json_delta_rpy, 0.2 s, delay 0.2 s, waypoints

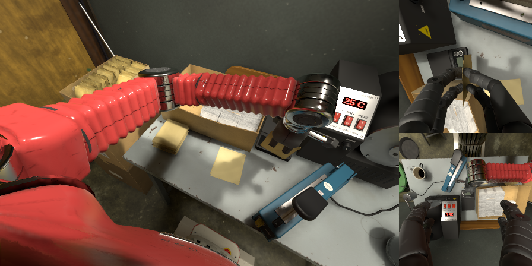R 468 -75 521, 0 0 -100, 0 100 0, 126, tips 18 -74 147, 18 74 147, -18 74 147, -18 -74 147. L 479 -51 152, 37 -8 -92, -90 19 -38, 0, tips 19 2 146, 18 -11 151, -18 -8 149, -18 10 149. Camera 104 35 572, 54 29 -79, 47 -88 0

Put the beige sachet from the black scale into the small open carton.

{"right": {"position": {"x": 0.0, "y": 0.1, "z": 0.0}}, "left": {"position": {"x": -18.2, "y": 47.4, "z": 44.6}, "rotation": {"roll": -2.2, "pitch": -0.4, "yaw": 8.9}, "thumb": {"thumb_x": -0.7, "thumb_y": -4.7, "thumb_z": -1.9}, "index": {"index_x": 0.0, "index_y": 16.6, "index_z": -7.3}, "middle": {"middle_x": 0.0, "middle_y": 14.0, "middle_z": -6.0}, "ring": {"ring_x": 0.0, "ring_y": -12.3, "ring_z": -5.0}}}
